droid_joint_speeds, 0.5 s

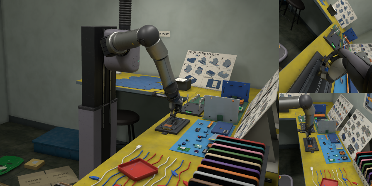R joints 110 29 28 118 24 -1 -123, 361 -17 31, 1 0 -100, 9 100 0, 8, tips 14 24 91, 15 52 92, 5 38 54, -9 35 48. Torso joints 807. Base. Camera 831 -1435 515, -42 88 -24, 90 44 4

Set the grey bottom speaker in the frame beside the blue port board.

[-0.02, -0.02, 0.00, -0.02, -0.03, -0.02, -0.01, 1.00, 0.000, 0.000, 0.000, 0.000, 0.000, 0.000, 0.000, 0.000, 0.000, 0.000, 0.000, 0.000, 0.000, 0.000, 0.000, 0.000]
